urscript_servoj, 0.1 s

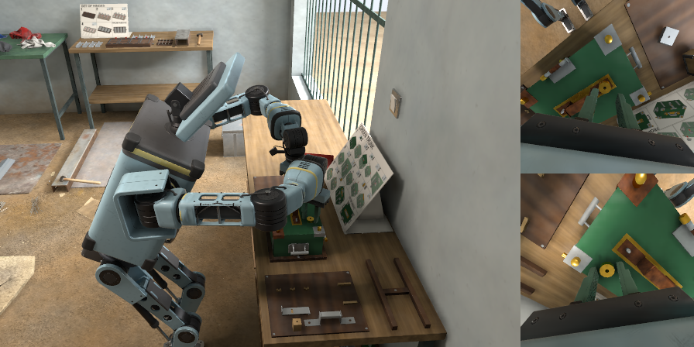R joints 123 15 -97 81 -83 86 -172, 549 -46 127, -1 0 -100, -84 55 1, 34. L joints 131 25 -100 98 -78 85 -151, 497 83 165, 0 1 -100, 68 74 1, 32. Torso joints 401. Base. Camera 352 -1317 1089, 1 85 -52, 100 -2 0
servoj([2.1450, 0.2671, -1.6908, 1.4071, -1.4528, 1.4941, -3.0036]) # right
rq_move(175) # right
servoj([2.2916, 0.4285, -1.7454, 1.7081, -1.3646, 1.4754, -2.6332]) # left
rq_move(180) # left
set_torso([0.401])
set_base([0.000, 0.000, 0.0000])

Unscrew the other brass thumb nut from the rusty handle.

servoj([2.1741, 0.2781, -1.6734, 1.4108, -1.4304, 1.5238, -2.9579]) # right
servoj([2.2921, 0.4286, -1.7453, 1.7090, -1.3645, 1.4755, -2.6322]) # left
set_base([0.000, 0.000, -0.0001])
